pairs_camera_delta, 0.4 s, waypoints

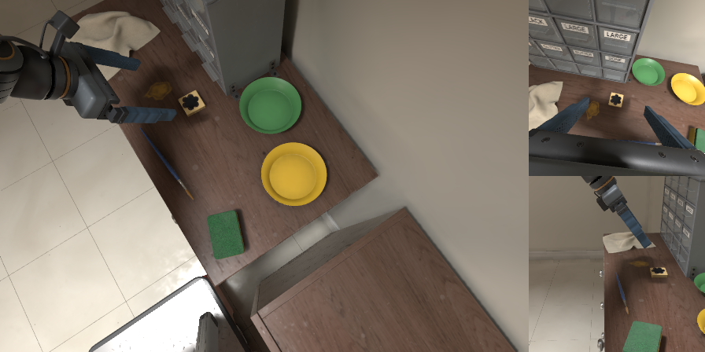R -230 -175 635, 47 -14 87, 59 78 -19, 128. Camera 715, 0 -25 -97

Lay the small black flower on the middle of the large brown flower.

done
